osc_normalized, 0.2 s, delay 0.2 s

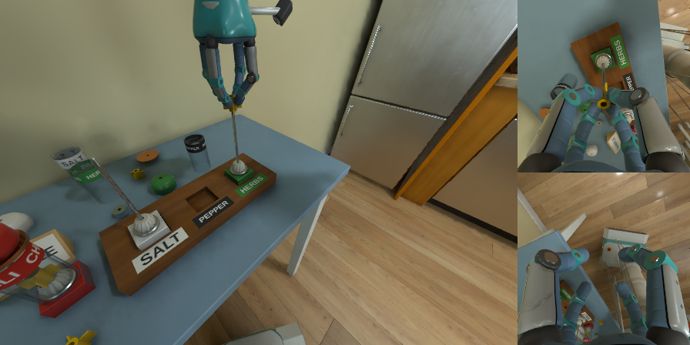R 296 -414 1125, -1 0 -100, -80 59 1, 49, tips 0 -31 123, 32 0 123, 0 31 123, -32 0 123. L 459 -40 1030, 0 0 -100, -56 -83 0, 8, tips 0 11 123, 11 0 123, 0 -11 123, -11 0 123. Base. Head -13 42. Camera 158 -18 1130, 73 -16 -67, -22 -98 0

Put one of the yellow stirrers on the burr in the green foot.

[0.000, 0.000, 0.000, 0.000, 0.000, 0.000, 0.21, 0.000, 0.000, 0.000, 0.000, 0.000, 0.000, 0.000, 0.000, 0.000, 0.000, 0.000, 0.000, 0.003, -0.003, -0.131, 0.000, 0.000, 0.000, 1.00, 0.000, 0.000, 0.000, 0.000, 0.000, 0.000, 0.000, 0.000, 0.000, 0.000, 0.000, 0.000, 0.000, 0.000, 0.000, 0.000, 0.000]
